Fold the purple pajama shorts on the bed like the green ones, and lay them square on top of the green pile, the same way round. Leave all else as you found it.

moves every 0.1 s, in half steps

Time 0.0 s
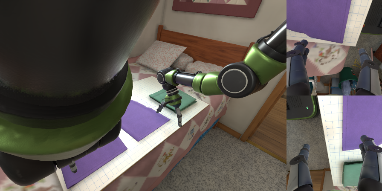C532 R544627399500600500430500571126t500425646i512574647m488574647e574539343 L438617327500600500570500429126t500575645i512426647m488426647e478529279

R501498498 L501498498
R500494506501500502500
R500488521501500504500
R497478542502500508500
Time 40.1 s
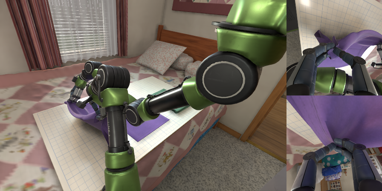C532 R404621413458580457559487420000t500496640i512508644m488506644e501598369 L460597360490598518422482559000t500505640i512493644m488492644e498604278

hold
hold
hold
hold
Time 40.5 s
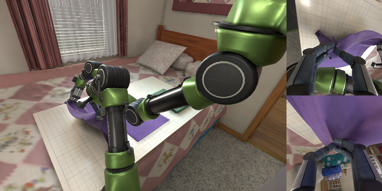C532 R404621413458580457559487420000t500496640i512508644m488506644e501598369 L460597360491598518422482559000t500505640i512493644m488492644e498604278

hold
B499499500
B496493500
B490481500
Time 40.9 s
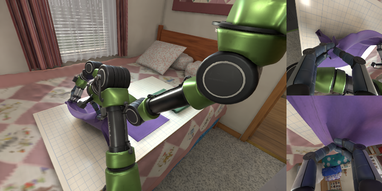C532 R405621414459580457559487420000t500496640i512508644m488506644e502598370 L461597361491598518422482559000t500505640i512493644m488492644e499604279

B482467501
B476457501
B474451500
B473450500
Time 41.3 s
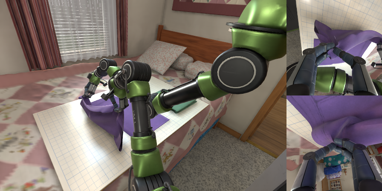C532 R419621427458580457559488420000t500496640i512508644m488506644e516598383 L475597373490598518422481559000t500505640i512493644m488492644e513604292

B475454501
B480463501
B487475500
B494488500
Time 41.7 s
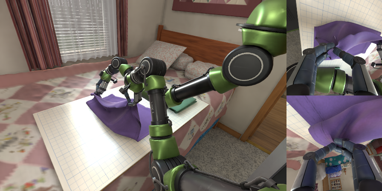C532 R433621441458580457559487420000t500496640i512508644m488506644e529598395 L490597387490598518421481559000t500505640i512493644m488492644e527604304

hold
hold
hold
hold
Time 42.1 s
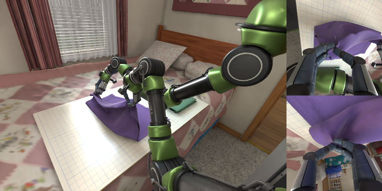C532 R432621440459580457559487420000t500496640i512508644m488506644e530598396 L488598386491598518421482559000t500505640i512493644m488492644e527604305

hold
hold
hold
hold
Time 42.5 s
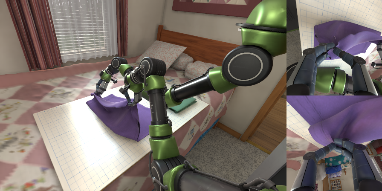C532 R433621440458580457559487420000t500496640i512508644m488506644e530598396 L489597387490598518421482559000t500505640i512493644m488492644e527604305

L501498498
hold
hold
hold
hold
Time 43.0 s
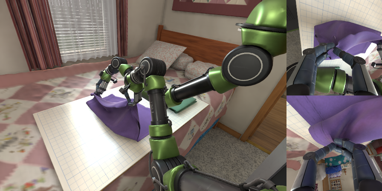C532 R433621440458580457559487420000t500496640i512508644m488506644e530598396 L489597387490598518421482559000t500505640i512493644m488492644e527604305

hold
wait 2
B498496500
B492486500
B484472500
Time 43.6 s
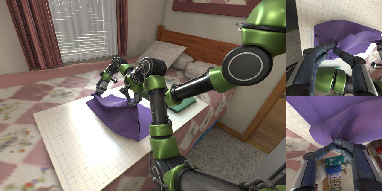C532 R434621441459580457559487420000t500496640i512508644m488506644e532598398 L490598388491598518421482559000t500505640i512493644m488492644e529604307

B478461500
B474455500
B474456499
B479463500
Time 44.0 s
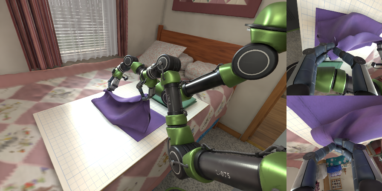C532 R452621456458580457559487420000t500496640i512508644m488506644e548598412 L508597403490598518422481559000t500505640i512493644m488492644e545604320

R496498493 B486475500
B494489500
hold
hold
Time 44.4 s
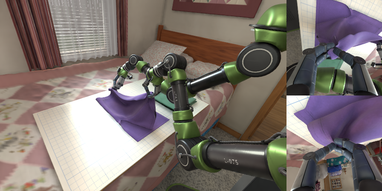C532 R456621461458580457559487420000t500496640i512508644m488506644e553598416 L512597407490598518421482559000t500505640i512493644m488492644e550604325

hold
hold
hold
hold
